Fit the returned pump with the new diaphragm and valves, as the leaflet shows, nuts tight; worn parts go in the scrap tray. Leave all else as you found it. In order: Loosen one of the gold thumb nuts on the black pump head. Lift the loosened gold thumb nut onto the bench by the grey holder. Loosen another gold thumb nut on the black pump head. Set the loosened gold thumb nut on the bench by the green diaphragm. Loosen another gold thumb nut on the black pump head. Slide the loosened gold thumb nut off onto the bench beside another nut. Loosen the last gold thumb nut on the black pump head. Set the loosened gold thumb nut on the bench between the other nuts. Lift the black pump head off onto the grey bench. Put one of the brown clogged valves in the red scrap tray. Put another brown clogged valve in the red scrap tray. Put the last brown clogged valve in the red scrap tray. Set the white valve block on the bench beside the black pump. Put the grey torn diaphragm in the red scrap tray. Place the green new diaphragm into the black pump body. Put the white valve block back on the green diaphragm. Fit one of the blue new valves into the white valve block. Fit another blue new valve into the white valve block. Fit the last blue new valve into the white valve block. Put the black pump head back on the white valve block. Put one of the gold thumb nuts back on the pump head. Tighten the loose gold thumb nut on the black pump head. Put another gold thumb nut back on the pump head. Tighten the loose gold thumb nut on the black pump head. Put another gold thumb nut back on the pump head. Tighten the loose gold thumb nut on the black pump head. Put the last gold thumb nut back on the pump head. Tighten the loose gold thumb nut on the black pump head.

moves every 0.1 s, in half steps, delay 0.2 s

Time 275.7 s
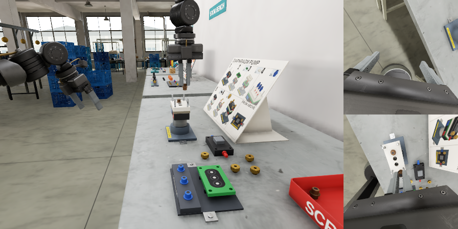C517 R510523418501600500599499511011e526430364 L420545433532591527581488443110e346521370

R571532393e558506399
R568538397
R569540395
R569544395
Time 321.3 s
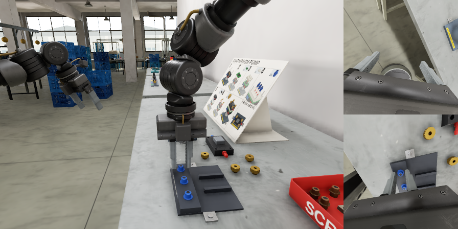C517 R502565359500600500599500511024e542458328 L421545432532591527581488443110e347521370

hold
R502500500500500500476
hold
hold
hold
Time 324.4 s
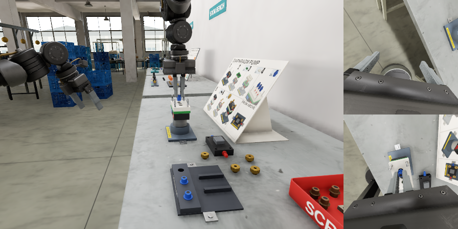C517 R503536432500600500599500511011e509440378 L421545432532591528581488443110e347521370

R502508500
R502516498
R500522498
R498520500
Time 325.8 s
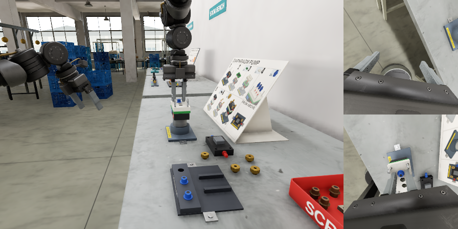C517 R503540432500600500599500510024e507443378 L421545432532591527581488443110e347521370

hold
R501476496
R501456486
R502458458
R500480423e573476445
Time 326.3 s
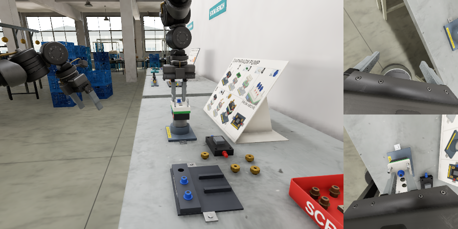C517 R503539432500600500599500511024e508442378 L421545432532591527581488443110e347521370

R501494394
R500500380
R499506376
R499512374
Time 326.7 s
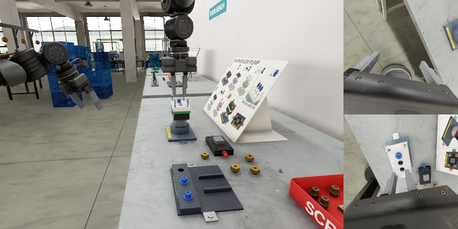C517 R503533419500600501599499511024e522437367 L421545432532591527581488443110e347521370

R497522375e554512421
R499530378
R498538382
R499548384
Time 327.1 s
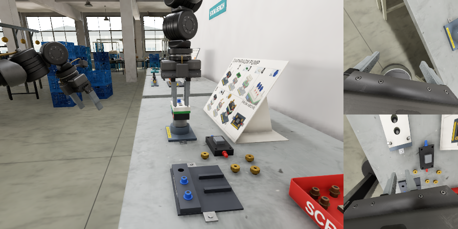C517 R504535394500600501599500511024e536438350 L421545432532591527581488443110e347521370

R499554388
R500558390
R500558394e517538422
R498556400e512534427
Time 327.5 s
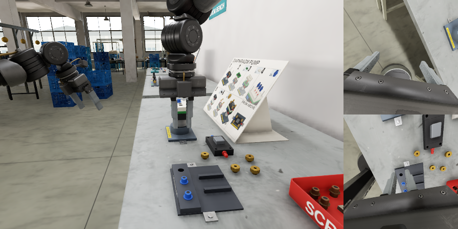C517 R504544370500600500599500511024e543445334 L421545432532591527581488443110e347521370

R499544420
R500530445
R501516474
hold
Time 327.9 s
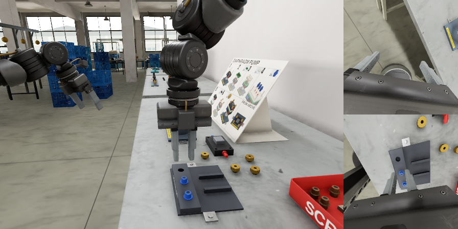C517 R504556350500600500599500511024e546453319 L421545432532591527581488443110e347521370

R500500502
hold
hold
R500520500
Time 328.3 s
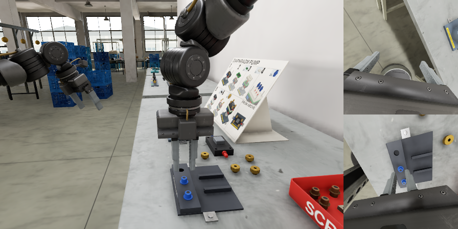C517 R504558347500600500599500511024e546454316 L421545432532591527581488443110e347521370

R500540500
R498540500
R500526500
R500512500
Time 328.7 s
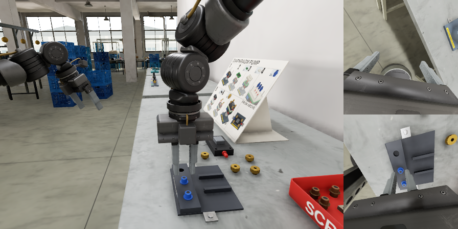C517 R504562346500600500599500511024e545457316 L421545432532591527581488443110e347521370

hold
hold
R500500500500500500476
hold
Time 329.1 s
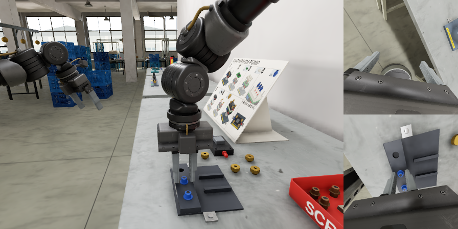C517 R504565347500600500599500511024e544459316 L421545432532591527581488443110e347521370

hold
hold
hold
hold
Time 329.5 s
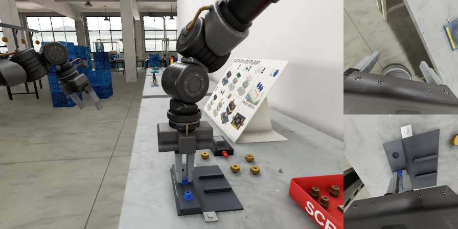C517 R504565347500600500599500511011e544459316 L421545432532591527581488443110e347521370

R500474502
R499448508
R500436535e506458534
R500440563
R501446594
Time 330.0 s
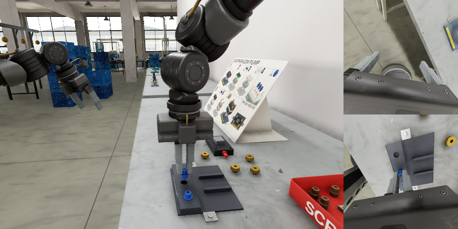C517 R504558348500600501599500510011e546456316 L421545432532591527581488443110e347521370

R502450610
R500450618
R500450618e473460589
R501450616
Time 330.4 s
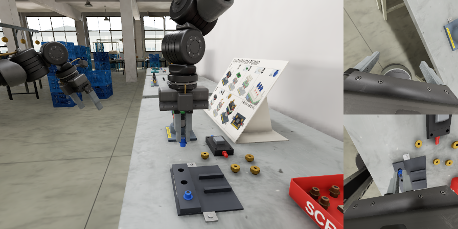C517 R504547367500600500599500511011e544448330 L421545432532591527581488443110e346521370

R502450618
R502452618
R500452618
R500452618500500498500
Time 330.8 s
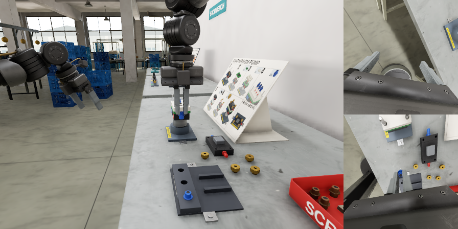C517 R504537391500600500599500511011e538441347 L421545432532591528581488443110e346521370

R503450616e440460580
R502456608
R500468596
R500504567
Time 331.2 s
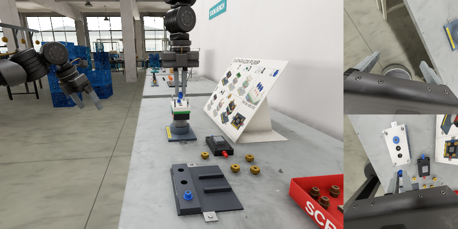C517 R504527415500600500599500510011e527434363 L421545432532591528581488443110e346521370

R501536537
R502556513
R502556500
R500536498
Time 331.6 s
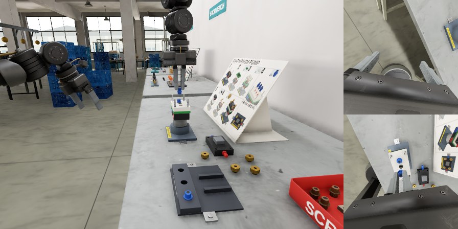C517 R504529427500600500599500510011e516434373 L420545433532591527581488443110e346521370

R500514498
hold
hold
hold
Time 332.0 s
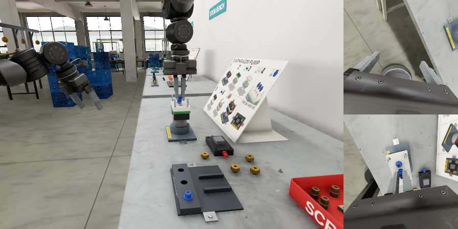C517 R504536427500600500599500511011e514439374 L421545432532591527581488443110e346521370

R502508500
R500518500
R500522500
R500518500
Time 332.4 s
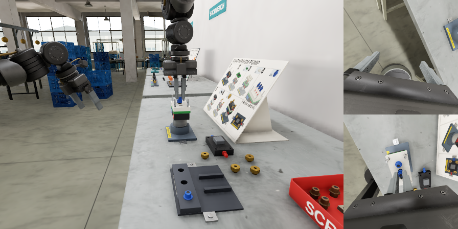C517 R504537427500600500599500510011e514440374 L421545432532591527581488443110e346521370

R500510500
hold
hold
R500504500500500502513
hold
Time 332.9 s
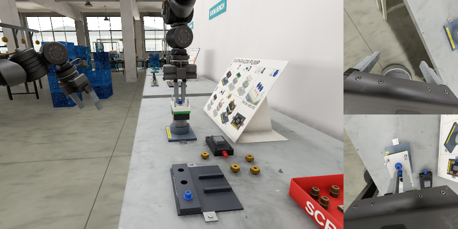C517 R504539427501600500599499511011e513442374 L421545432532591527581488443110e346521370

hold
hold
hold
R498498498
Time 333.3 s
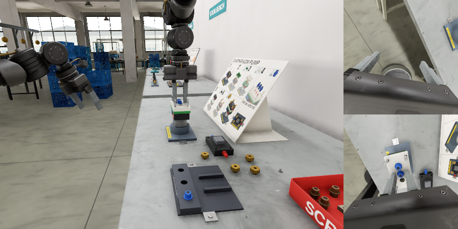C517 R504540427500600500599500511024e513442374 L421545432532591527581488443110e346521370

hold
hold
hold
R501472496
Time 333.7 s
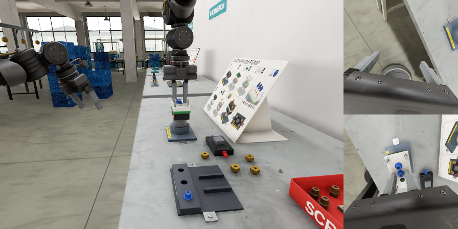C517 R504540427500600500599500511024e513442374 L421545432532591527581488443110e346521370

R501450486
R501452453
R499480416e565476445
R503504389500500500500e572494428
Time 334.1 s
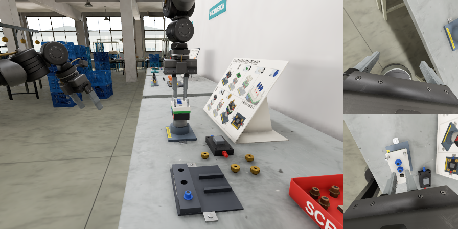C517 R504534425500600500599500511024e516439372 L421545433532591527581488443110e347521370

R502524372
R500536368
R498540369
R498540371
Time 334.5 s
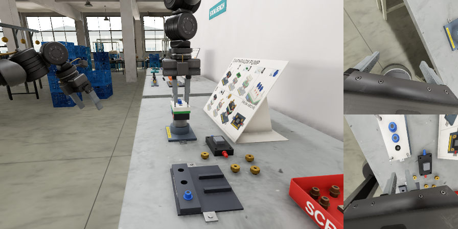C517 R504535402500600501599500511024e530437358 L421545432532591527581488443110e347521370

R500542372e540526416
R500544372
R500542372
R500542370
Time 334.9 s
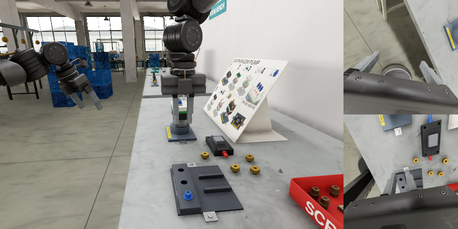C517 R505544376500600500599500511024e541444340 L421545432532591527581488443110e347521370

R499542374
R500540378e515524401
R499538388e509518406
R499528416
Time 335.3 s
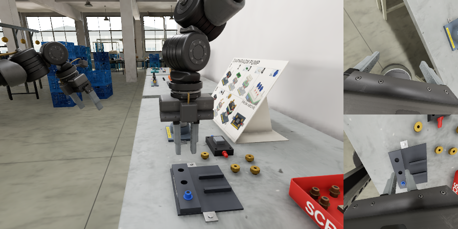C517 R505552350500600500599500511024e546450321 L421545432532591527581488443110e347521370

R500518445
R500508476
hold
hold
